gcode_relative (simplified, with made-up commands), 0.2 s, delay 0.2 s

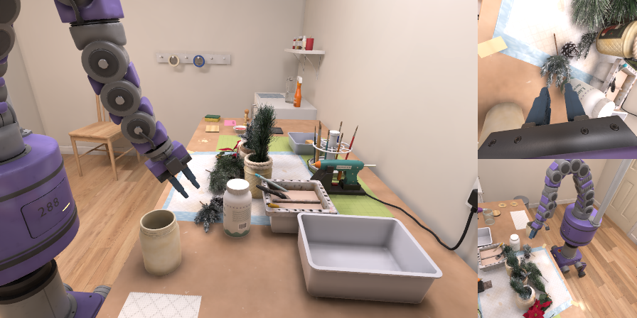R 496 71 121, 43 20 -88, 68 57 46, 28. Base. Camera 657 -511 473, -5 91 -41, 100 6 2

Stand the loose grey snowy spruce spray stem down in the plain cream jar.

G4 P0
